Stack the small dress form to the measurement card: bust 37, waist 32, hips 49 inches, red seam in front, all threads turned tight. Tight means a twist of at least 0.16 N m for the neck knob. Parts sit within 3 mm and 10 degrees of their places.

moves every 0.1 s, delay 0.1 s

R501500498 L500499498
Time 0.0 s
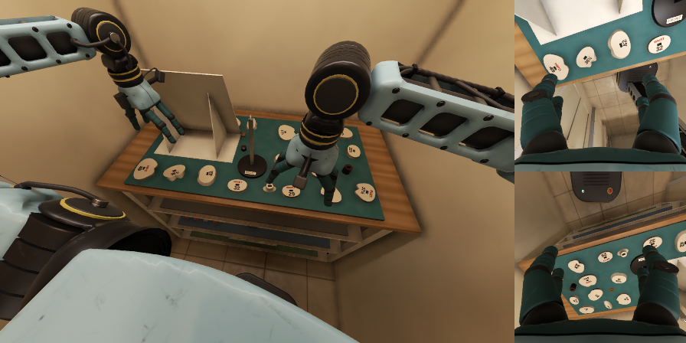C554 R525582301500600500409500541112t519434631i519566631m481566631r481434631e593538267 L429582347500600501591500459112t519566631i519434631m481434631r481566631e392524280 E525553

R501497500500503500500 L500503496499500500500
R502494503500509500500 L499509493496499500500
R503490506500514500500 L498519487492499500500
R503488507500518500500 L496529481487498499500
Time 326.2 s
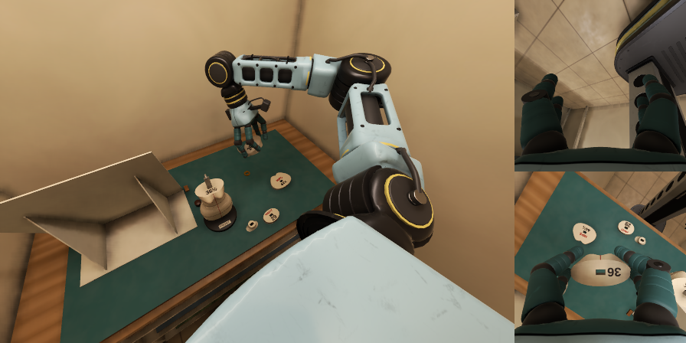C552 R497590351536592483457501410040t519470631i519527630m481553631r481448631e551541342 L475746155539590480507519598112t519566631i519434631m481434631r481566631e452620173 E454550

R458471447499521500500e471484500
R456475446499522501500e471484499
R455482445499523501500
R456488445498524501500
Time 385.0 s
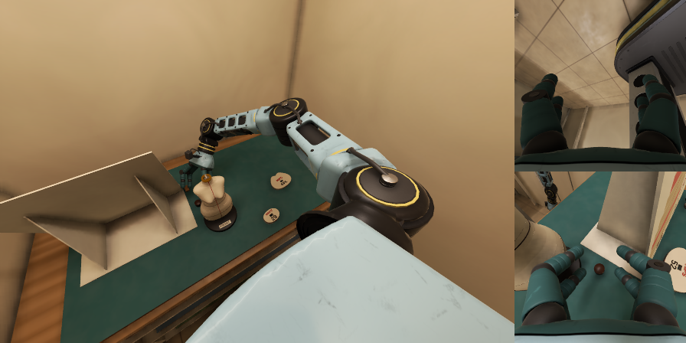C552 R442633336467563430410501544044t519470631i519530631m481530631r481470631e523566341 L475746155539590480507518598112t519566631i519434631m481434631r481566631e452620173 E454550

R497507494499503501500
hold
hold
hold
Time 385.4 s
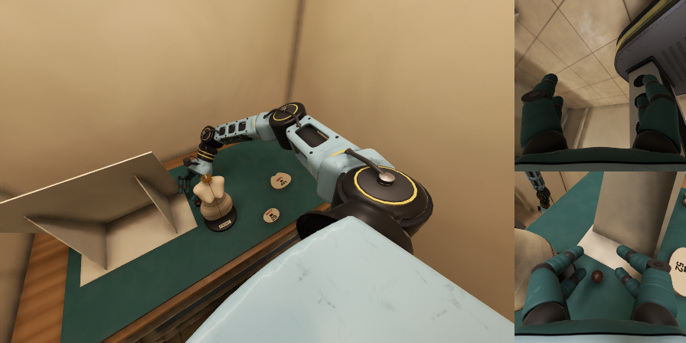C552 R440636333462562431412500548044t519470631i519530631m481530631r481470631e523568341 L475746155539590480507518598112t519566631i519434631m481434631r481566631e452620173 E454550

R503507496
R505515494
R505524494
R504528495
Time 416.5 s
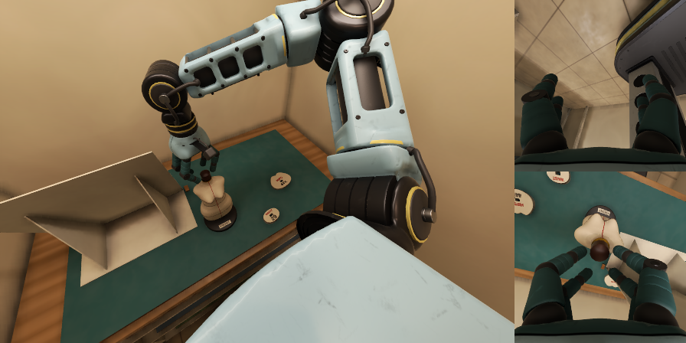C552 R462591323500600500442500419034t518475631i519525631m481521630r481479630e536518335 L475746156539590480507518598112t519566631i519434631m481434631r481566631e452620174 E454550

R498499488500424500500
R501499486500422500500
R504500487500422500500r500499500
R506500488500422500500e503510505
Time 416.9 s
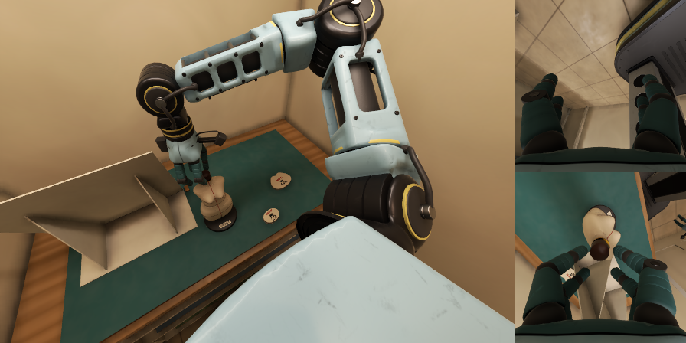C552 R462591319500600500532500405033t519475631i519525631m481524631r481476631e535522337 L475746156539590480507518598112t519566631i519434631m481434631r481566631e452620174 E454550

R508500490500422500500e505510505
R510499491500422500500e507510505
R512499493500422500500e509511505
R513500496500422500500e510511505
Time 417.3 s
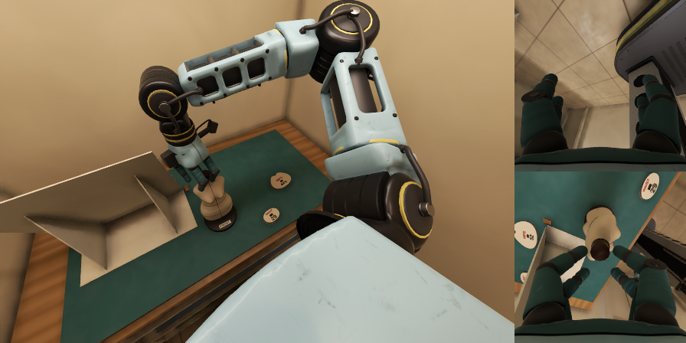C552 R464591316500600500593500463033t519475631i519525631m481524631r481476631e537526339 L475746156539590480507518598112t519566631i519434631m481434631r481566631e452620173 E454550

R514500499500422500500e512512505
R514500501500422500500e513512505
R513499503500422500500e514513505
R511500506500422500500e512512504
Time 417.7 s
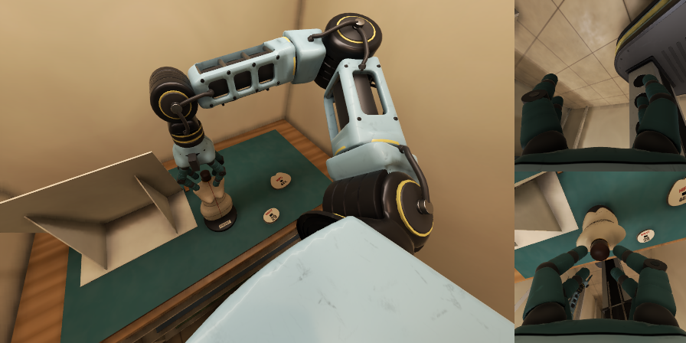C552 R468591316500600500589500547033t519475631i519525631m481524631r481476631e541530340 L475746156539590480507518598112t519566631i519434631m481434631r481566631e452620174 E454550

R509500508500422500500e511513504
R507500510501422500500e509511503
R505499511501421500500e507510503
R502499511500421500500e504508502 Le501500500
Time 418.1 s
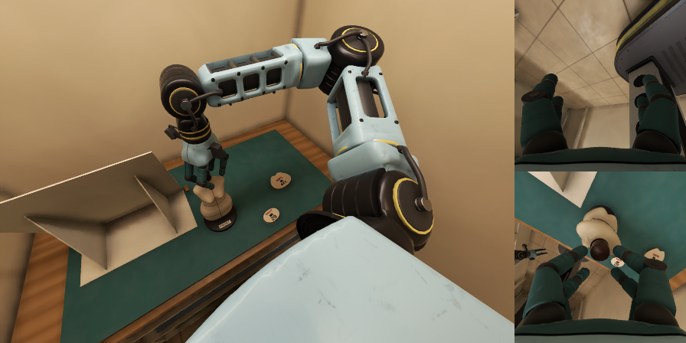C552 R471591319500600500532500595033t519475631i519525631m481524631r481476631e543533341 L475746156539590480507518598112t519566631i519434631m481434631r481566631e452620173 E454550

R500499512500422500500e501508502
R497500511500422500500e498507502
R494500510501422500500e496506502
R492500508501422500500e493505502
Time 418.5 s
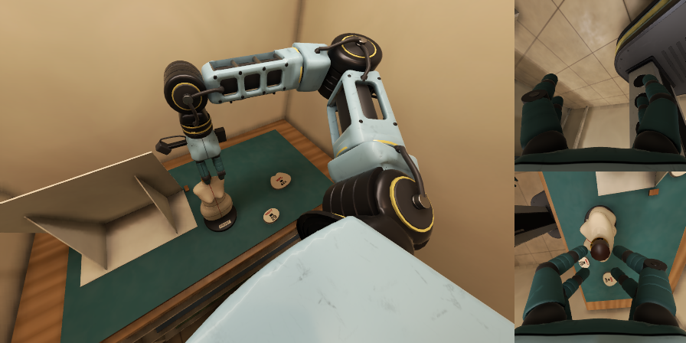C552 R470591323500600500440500580033t519475631i519525631m481524631r481476631e544536342 L475746156539590480507518598112t519566631i519434631m481434631r481566631e452620174 E454550

R491500506501423500500e491505502
R491499504500431500500e490504501 Le499500499
R492500501500443500500t500506500i500493500m500494500r500506500e491503501
R495500500500463500500t500512500i500487500m500488500r500512500
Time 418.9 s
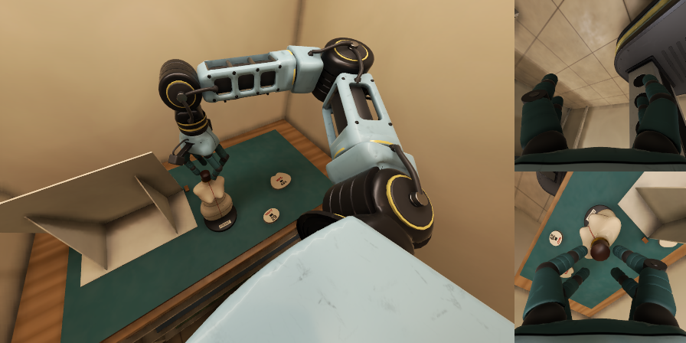C552 R467591325500600500402500521033t519476631i519525631m481524631r481476631e542537342 L475746156539590480507518598112t519566631i519434631m481434631r481566631e452620174 E454550

R498501499500480500500t500503499i500496499m500497499r500504499
R500501499t500507497i500488496m500488496r500512496
Rt500514494i500478490m500481491r500519491
Rt500518492i500472486m500475487r500525487
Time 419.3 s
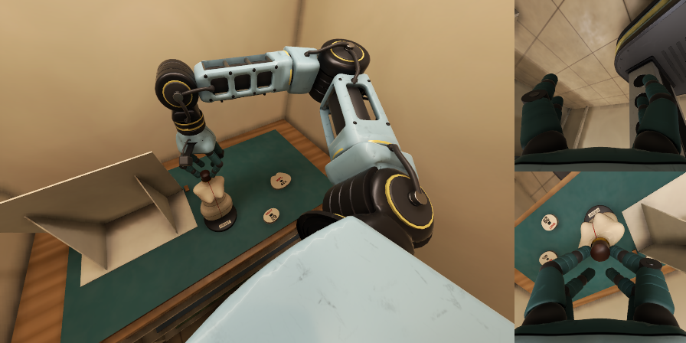C552 R466591325500600500400500496019t519482630i519518631m481509628r481491628e541537343 L475746155539590480507518598112t519566631i519434631m481434631r481566631e452620174 E454550

Rm500483491r500517491
Rt500519492i500472486m500485492r500515492
hold
hold
R503499499500513500500
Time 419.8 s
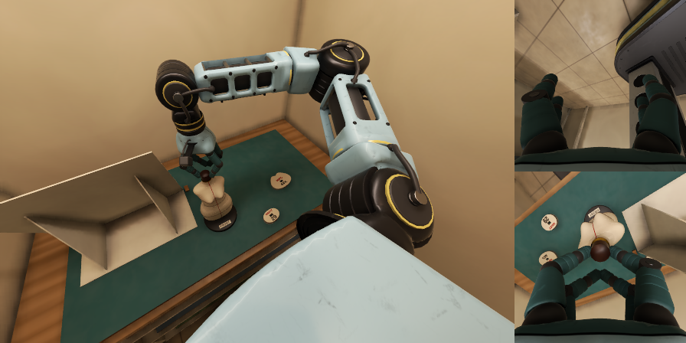C552 R466591325500600500400500497018t519483630i519517631m481505626r481494626e541537343 L475746155539590480507518598112t519566631i519434631m481434631r481566631e452620174 E454550

R505499499500528500500
R508499497500548500500
R510499495500563500500e508495498
R511499493500572500500e509494498
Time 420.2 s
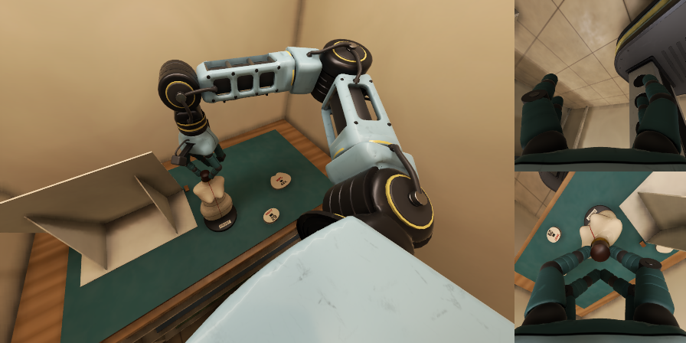C552 R468591325500600500404500529018t519483630i519517631m481505626r481494626e542538343 L475746155539590480507518598112t519566631i519434631m481434631r481566631e452620174 E454550

R510499491500577500500e508493498
R508499489500578500500e505494498 Le500500500
R506499488500578500500e502493498
R503499487500578500500e499492498
